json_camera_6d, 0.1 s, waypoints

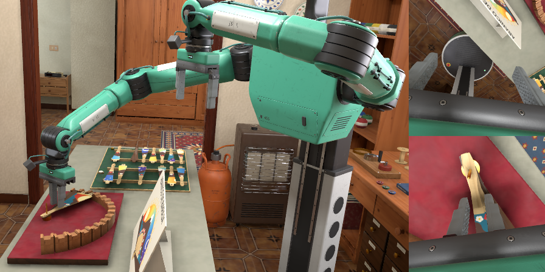R -464 209 1369, -8 96 26, -86 -20 47, 23. L -24 -94 1099, -7 96 27, -66 -25 70, 110. Base. Camera 672, 7 -96 -27
{"right": {"position": [-0.464, 0.209, 1.369], "rotation": [-0.505, 0.184, -0.843, -0.859, -0.197, 0.472], "gripper": 0.023}, "left": {"position": [-0.024, -0.094, 1.099], "rotation": [-0.744, 0.133, -0.654, -0.664, -0.250, 0.705], "gripper": 0.110}, "base": [0.000, 0.000, 0.000]}

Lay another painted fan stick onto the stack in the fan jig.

{"right": {"position": [-0.462, 0.182, 1.361], "rotation": [-0.499, 0.182, -0.847, -0.863, -0.192, 0.467], "gripper": 0.023}, "left": {"position": [-0.023, -0.094, 1.100], "rotation": [-0.744, 0.133, -0.654, -0.664, -0.249, 0.705], "gripper": 0.110}, "base": [0.000, 0.000, 0.000]}
